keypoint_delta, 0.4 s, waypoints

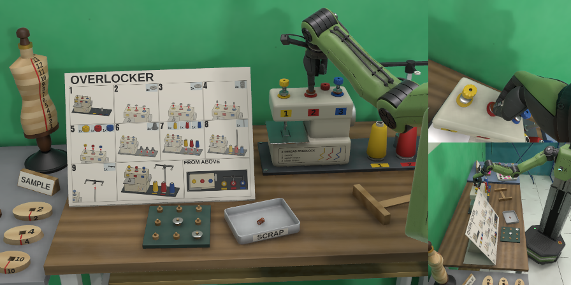R 242 629 1439, 0 100 0, 19 0 98, 0, tips 15 35 124, 16 57 125, 7 44 70, -10 40 62. Base. Camera 856, -1 48 87, 100 3 0

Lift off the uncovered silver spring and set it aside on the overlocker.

R500490500501500505499500496t501507498i501493498m500500495r500501496
